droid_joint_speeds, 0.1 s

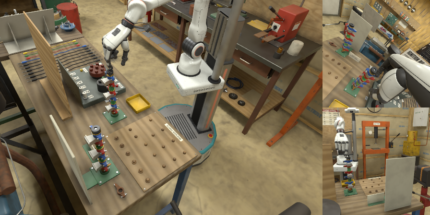R joints -13 -6 108 -9 47 -19, 587 154 332, 1 0 -100, 95 30 1, 28, tips 21 33 177, 20 103 178, 9 62 105, -14 57 93, -30 56 85. Torso joints 502. Base. Camera 754 1106 983, -30 -64 -71, -93 35 8

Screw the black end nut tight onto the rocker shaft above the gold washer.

[-0.24, 0.02, -0.02, -0.21, -0.01, 0.36, 0.82, 0.000, 0.000, 0.000, -0.003, 0.010, -0.005, 0.000, 0.000, 0.000, 0.000, 0.000, 0.000, 0.000, 0.000, 0.000, 0.000, -0.002, 0.000, 0.01]
